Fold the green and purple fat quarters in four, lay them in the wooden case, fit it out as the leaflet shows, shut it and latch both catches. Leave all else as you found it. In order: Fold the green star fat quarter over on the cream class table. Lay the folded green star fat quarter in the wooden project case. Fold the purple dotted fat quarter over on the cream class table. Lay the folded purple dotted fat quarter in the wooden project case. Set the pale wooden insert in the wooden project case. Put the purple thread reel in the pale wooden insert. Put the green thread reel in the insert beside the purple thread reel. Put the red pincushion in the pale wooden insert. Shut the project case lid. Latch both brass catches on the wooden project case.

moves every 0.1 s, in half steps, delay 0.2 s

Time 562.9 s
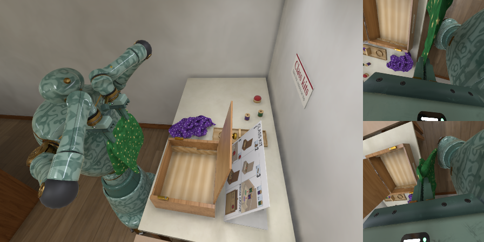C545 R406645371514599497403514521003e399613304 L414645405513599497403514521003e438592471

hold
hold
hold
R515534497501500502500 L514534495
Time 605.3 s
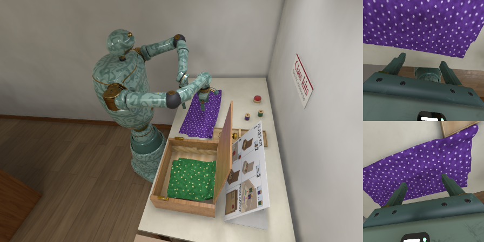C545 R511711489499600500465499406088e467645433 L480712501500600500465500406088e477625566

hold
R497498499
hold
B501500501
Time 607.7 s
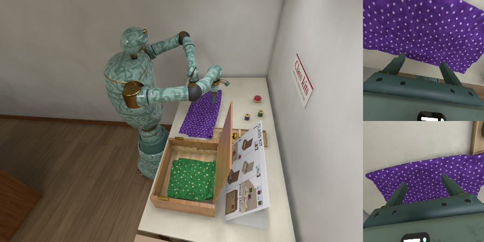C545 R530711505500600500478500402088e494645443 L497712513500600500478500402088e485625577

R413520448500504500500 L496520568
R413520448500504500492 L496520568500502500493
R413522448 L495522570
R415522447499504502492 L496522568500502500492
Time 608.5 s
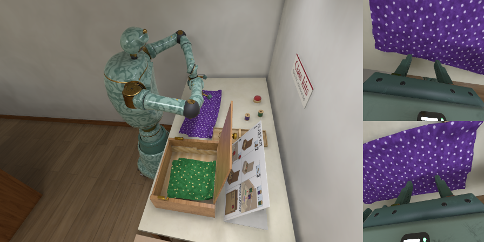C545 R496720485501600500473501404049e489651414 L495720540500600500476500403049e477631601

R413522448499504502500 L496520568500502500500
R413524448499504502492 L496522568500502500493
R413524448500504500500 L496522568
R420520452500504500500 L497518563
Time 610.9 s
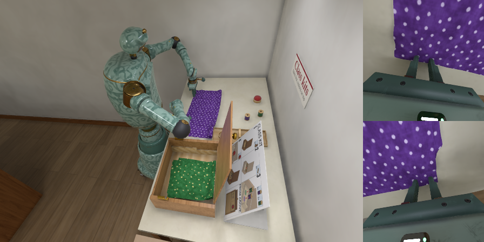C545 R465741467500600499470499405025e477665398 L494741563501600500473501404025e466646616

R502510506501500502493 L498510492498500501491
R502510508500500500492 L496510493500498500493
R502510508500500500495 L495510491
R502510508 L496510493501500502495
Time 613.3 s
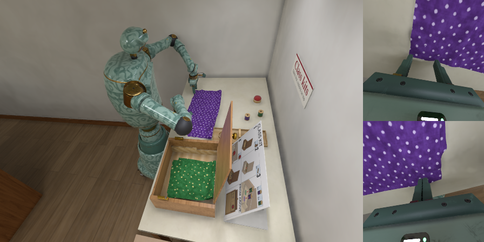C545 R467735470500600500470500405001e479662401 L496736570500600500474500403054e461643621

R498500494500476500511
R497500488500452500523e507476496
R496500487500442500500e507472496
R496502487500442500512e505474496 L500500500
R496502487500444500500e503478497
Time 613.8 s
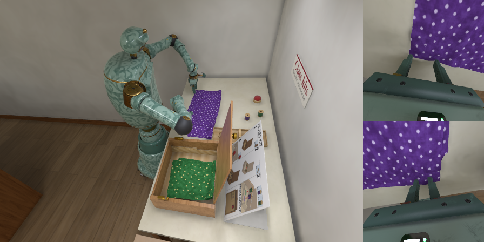C545 R467735468500600500492500400024e480659400 L496736570500600500474500403054e461643621

R496500487500444500512e504478499
R496500487500442500500e503476497
R496500487500446500500e503476497
R497500490500466500500e502484499
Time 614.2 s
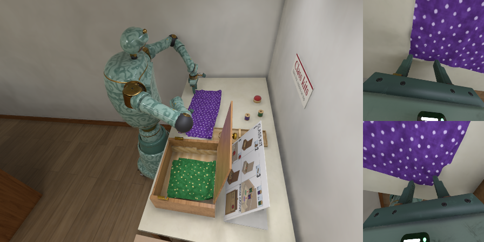C545 R466735465500600500534500406048e481654399 L496736570500600500474500403054e461643621

hold
hold
hold
R498504501
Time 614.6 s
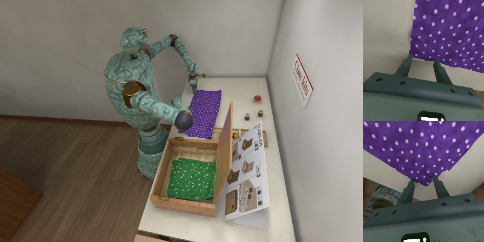C545 R466735464500600500552500415048e481652399 L496736570500600500474500403054e461643621

R498508501
R500514500
R500518500
R500526500
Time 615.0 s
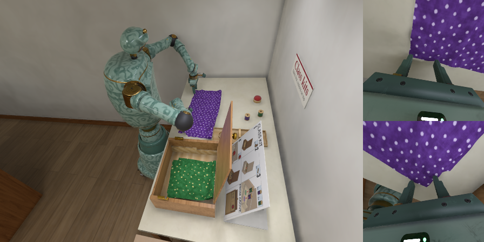C545 R466737464500600500552500415048e481653399 L496736570500600500474500403054e461643621

R500528500
R500518500
hold
hold
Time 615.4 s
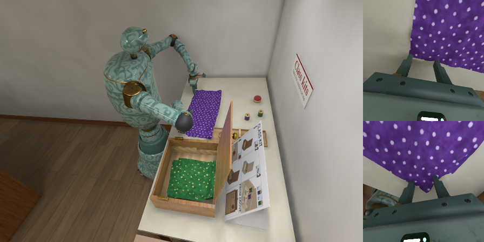C545 R466741464500600500552500414048e481655400 L496736570500600500474500403054e461643621

R500510500500500500490
hold
hold
hold
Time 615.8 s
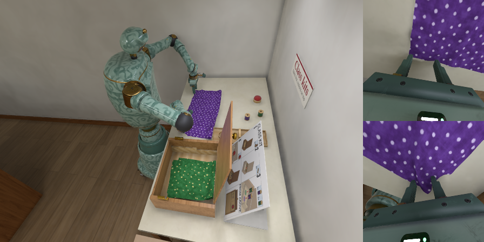C545 R466741464500600500552499415038e481655400 L496736570500600500474500403054e461643621

R499510498500500500491
hold
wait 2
R499510498501500502490
hold
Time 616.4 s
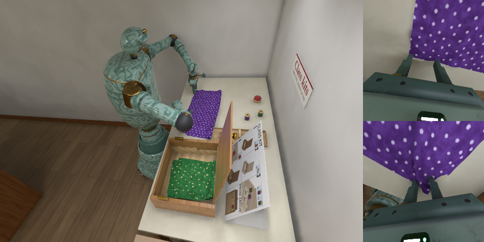C545 R466741464501600500552499415029e481655400 L496736570500600500474500403054e461643621

R499510498500500500491
hold
R498510499501500502497
hold
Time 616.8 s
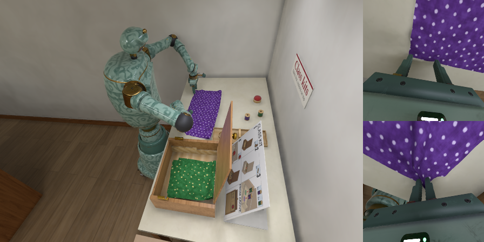C545 R466741464501600500552500415010e481655400 L496736570500600500474500403054e461643621

R498510499500500500505
hold
R499510498501500502495
R499510498501500502495
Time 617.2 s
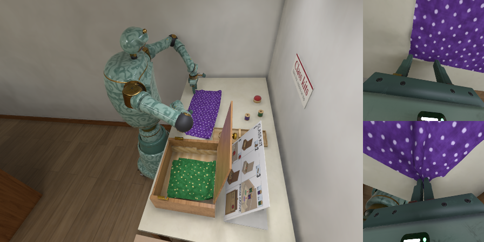C545 R466741464501600500552500415010e481655400 L496736570500600500474500403054e461643621

hold
hold
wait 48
R502498508
R505486517
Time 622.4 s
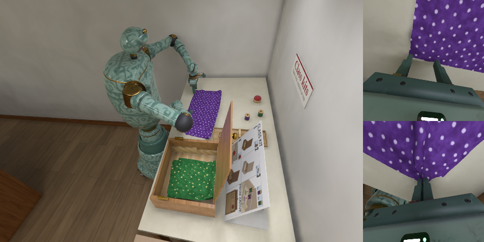C545 R466741464501600500552500415003e481655400 L496736570500600500474500403054e461643621

R508478527
R507476533
R510480537
R510484535
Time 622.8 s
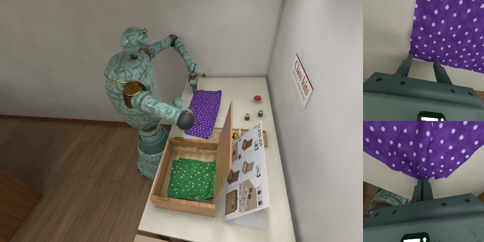C545 R467738468500600500552500415003e483655403 L496736570500600500474500403054e461643621

R506490523
hold
hold
hold
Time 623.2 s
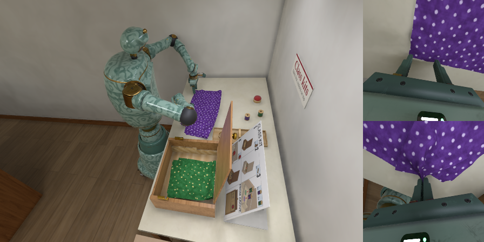C545 R469735474500600500552500415003e486654409 L496736570500600500474500403054e461643621

L497502497500502500500
L496506495
L496512495500502500500
L497516497
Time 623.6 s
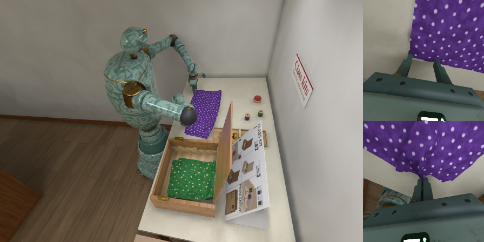C545 R469735474500600500552500415003e486654409 L495736569500600500473500404054e461644621

L498522499
L500526500
L500518500
L498510501
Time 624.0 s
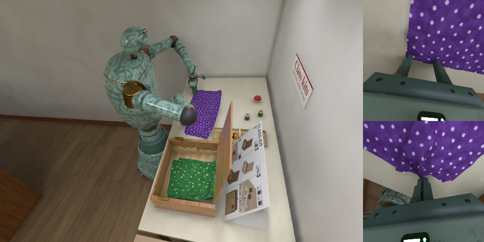C545 R469735474500600500552500415003e486654409 L495740569500600500472500404054e462646620

hold
hold
L498510501501502502490
hold
L498510501498500501500
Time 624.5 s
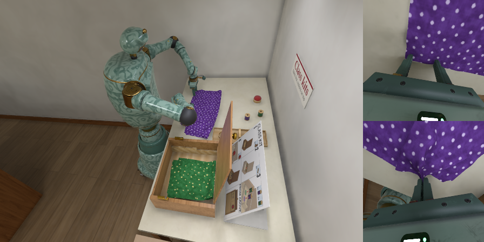C545 R469735474500600500552500415003e486654409 L495741569501600501472501404054e462646620

L499510502498500501497
hold
hold
L498510501501500502492
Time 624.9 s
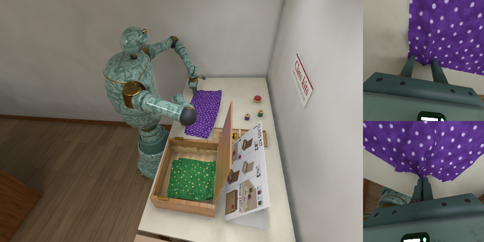C545 R469735474500600500552500415003e486654409 L495741569501600500472500404041e462646620

hold
L496510501499500502497
hold
L496510501500500500491
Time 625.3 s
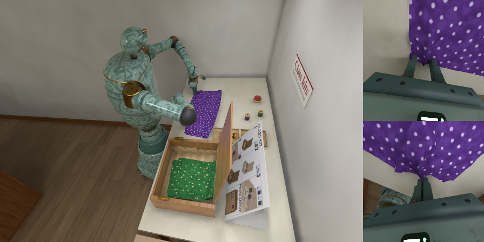C545 R469735474500600500552500415003e486654409 L495741569501600500472500404030e462646620

hold
L496510501499500502500
hold
L496510501501498502490
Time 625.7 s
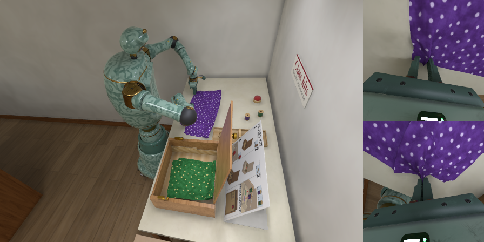C545 R469735474500600500552500415003e486654409 L495741569501600500472500404021e462646620

hold
L496510499499500502497
hold
L496510501499500502495
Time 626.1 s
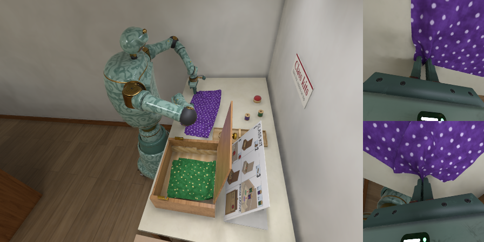C545 R469735474500600500552500415003e486654409 L495741569501600500472501404009e462646620

L498510501501500502495
hold
hold
hold
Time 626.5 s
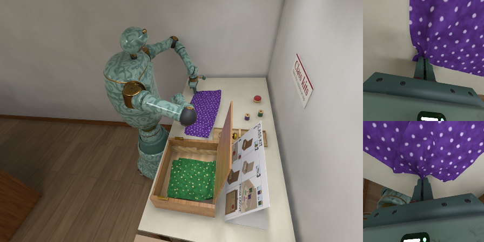C545 R469735474500600500552500415003e486654409 L495741569501600500472500404003e462646620

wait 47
R515488494500504500500 L503486497500498500500
R529476486500506500500 L510460491500496500500
R540464480500508500500 L521438486500496500500
R544456479500506500500 L527432484e512458490
R550448480499504498500 L537430483500498500500
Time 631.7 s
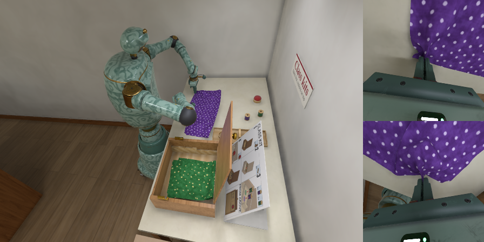C545 R473732472500600500550500413003e485650405 L497735568501600500474500403002e463643620

R554442479e490448478 L545430483499498498500
R561436479499502496500 L553430481499498496500
R567432479 L559430479499500496500
R570432476498500494500 L564430478498500494500
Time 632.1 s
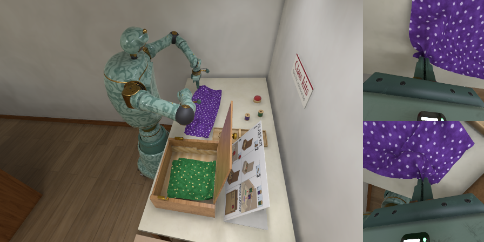C545 R484721468501600500547499412003e482640399 L505721564502600500475500403002e466634616

R574434475498500492500 L568434477498500492500
R578440474497500488500 L574440475497500490500
R584444474497500488500 L580444473499500488500
R586454472496500487500 L579456472498500486500
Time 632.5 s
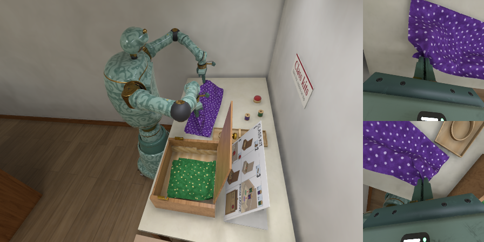C545 R500707463506600499547496412003e479631396 L520706560506600498475500403002e471628610

R587462471496500485500 L581462471496500485500
R585470470498500484500 L582470473496500485500
R585478470498500486500 L580478473498500484500
R585488470496500487500 L579488472498500484500
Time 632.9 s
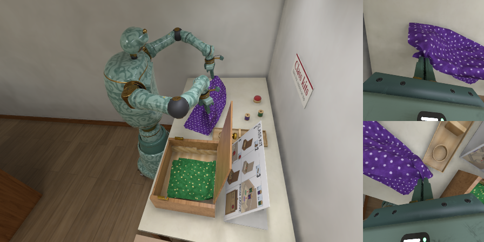C545 R516698458514599497546490412003e478627395 L535698554514599497475500403002e475627604

R578496474496500487500 L573498473498500486500
R550500484497500490500 L548502485e516508467
hold
L500498500499500496500
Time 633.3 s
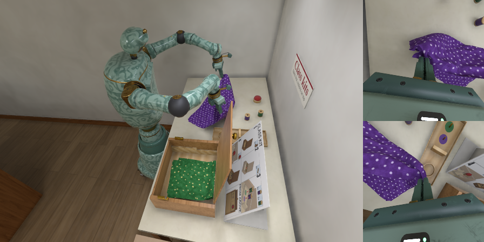C545 R534695451523597495545485412003e479626397 L551695549523597495475501403002e481630593

hold
R500500500499502498500
hold
hold
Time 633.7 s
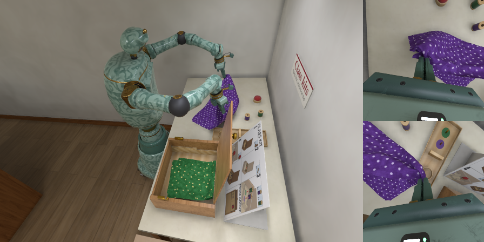C545 R536695451525597495545483412003e480627397 L553695548525597494475501403002e481630592

hold
hold
hold
hold
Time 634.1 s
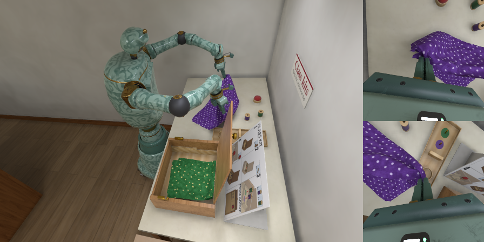C545 R536695451526597494544483412003e480627397 L554695548525597494475501403002e481630592

hold
hold
hold
hold
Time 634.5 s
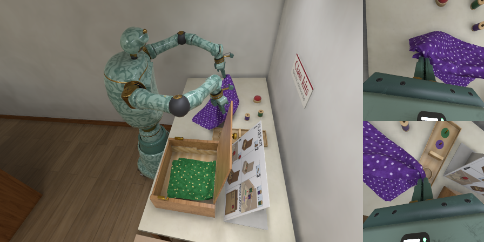C545 R536695451526597494544483412003e480627397 L554695548525597494475501403002e481630592

hold
hold
hold
hold
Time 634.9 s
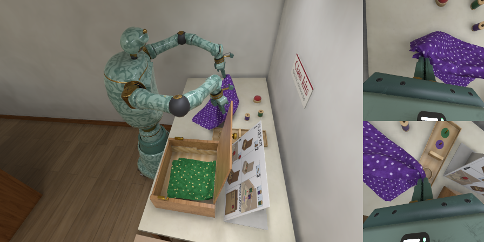C545 R536695451526597494544483412003e480627397 L554695548525597494475501403002e481630592

hold
hold
hold
R478514533502500506500e511500516
R460530565503500512500e525506537
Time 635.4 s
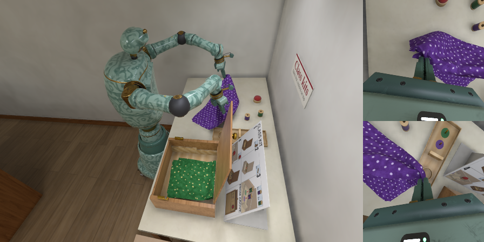C545 R536695451526597494544483412003e480627397 L554695548525597494475501403002e481630592

R450538582502498514500 L499500502
R452538582504500513500
R456538579504500513500
R460540578503500512500
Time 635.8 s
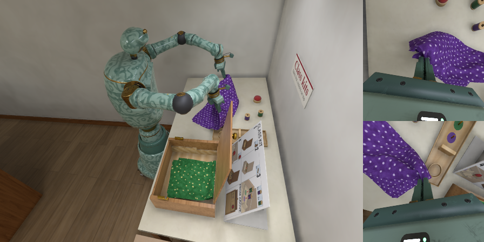C545 R530701462519598495546487412003e484628403 L554695548525597494475501403002e481630592

R464544581503500510500
R470548579503500510500
R474550578503500510500
R478552579502500508500
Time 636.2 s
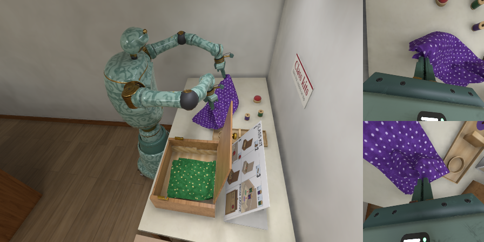C545 R521710478511599497546493412003e490634415 L554695548525597494475501403002e481630592

R480554578502500508500
R482554576504500505500
R484552569504500505500
R489548557
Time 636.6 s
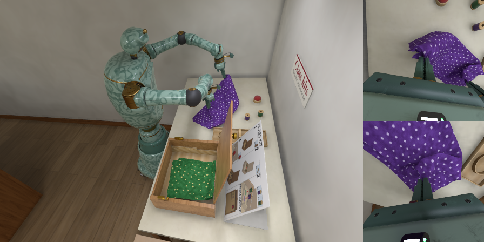C545 R517721495504600498546497411003e494643430 L554695548525597494475501403002e481630592

R493544541501500502500
R496540530501500502500
R497538519
R499536511
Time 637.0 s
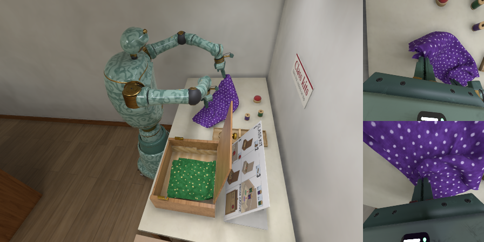C545 R514733508500600499546499411003e493653445 L554695548525597494475501403002e481630592

R502534506
R501530504
R501518504
R498508501
